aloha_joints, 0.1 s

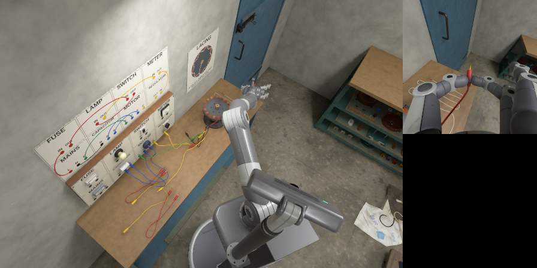R joints -3 57 -39 89 12 -16 115, 797 -415 1103, 64 -61 -47, -63 -77 13, 4, tips 0 -16 159, 30 95 176, 0 12 162, -30 94 176. Torso joints 886. Base. Camera -119 443 2381, 47 -26 -85, -38 -92 7
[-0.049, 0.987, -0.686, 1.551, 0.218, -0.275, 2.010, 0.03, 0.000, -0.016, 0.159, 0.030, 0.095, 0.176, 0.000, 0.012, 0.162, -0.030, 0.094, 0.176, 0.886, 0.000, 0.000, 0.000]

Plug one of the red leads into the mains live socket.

[-0.050, 0.986, -0.692, 1.559, 0.224, -0.277, 2.010, 0.00, 0.000, -0.007, 0.153, 0.030, 0.095, 0.176, 0.000, -0.002, 0.153, -0.030, 0.095, 0.176, 0.886, 0.000, 0.000, 0.000]
